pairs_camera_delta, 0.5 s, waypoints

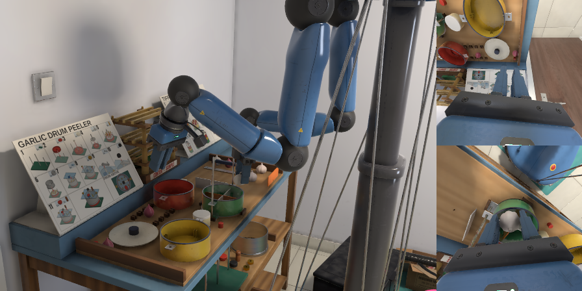R 87 116 1546, -9 94 32, 30 33 -89, 44. L -159 50 1113, -34 80 50, -60 22 -77, 14. Base. Camera 1480, 3 -95 -30

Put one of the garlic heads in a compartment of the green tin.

R: position x=-22 y=+13 z=+2 rotation rx=-1.4 ry=-1.7 rz=-4.4 grip=-10 | L: position x=+0 y=+0 z=+0 | base forward=+0 left=+0 turn_left=+0.0
